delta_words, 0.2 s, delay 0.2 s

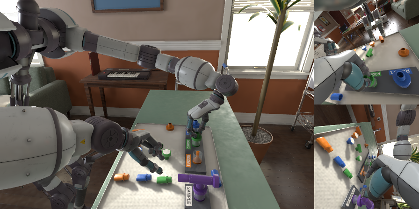R -6 444 481, 64 77 -10, 15 0 99, 24, tips 21 27 153, 22 89 155, 9 54 93. L 174 493 731, 0 100 -1, 96 0 28, 9, tips 22 -42 153, 31 -69 154, 6 -75 154. Base. Camera 592, -1 43 90, 100 3 0

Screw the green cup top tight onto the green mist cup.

R right 1 open 1t500500500i500499500m500500500 L down 1 tipaway 0 close 9t500501500i500499500m500499500 B500500500
